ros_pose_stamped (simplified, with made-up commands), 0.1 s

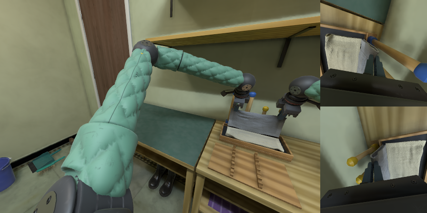R 971 147 167, 46 19 -87, -81 -32 -50, 5. L 898 337 168, 46 18 -87, 81 31 50, 5. Base. Camera 119 78 452, 55 75 -37, 80 -59 -1
right_pose: {position: {x: 0.9713, y: 0.1465, z: 0.1670}, orientation: {x: -0.798, y: 0.545, z: -0.142, w: 0.214}}
right_gripper: {position: 0.0053}
left_pose: {position: {x: 0.8982, y: 0.3371, z: 0.1679}, orientation: {x: 0.547, y: 0.796, z: 0.214, w: 0.143}}
left_gripper: {position: 0.0050}
base: {forward: 0.0000, left: 0.0000, turn_left: 0.000}

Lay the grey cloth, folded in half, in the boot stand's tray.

right_pose: {position: {x: 0.9690, y: 0.1463, z: 0.1584}, orientation: {x: -0.798, y: 0.545, z: -0.142, w: 0.214}}
right_gripper: {position: 0.0070}
left_pose: {position: {x: 0.8959, y: 0.3369, z: 0.1591}, orientation: {x: 0.544, y: 0.799, z: 0.214, w: 0.142}}
left_gripper: {position: 0.0068}
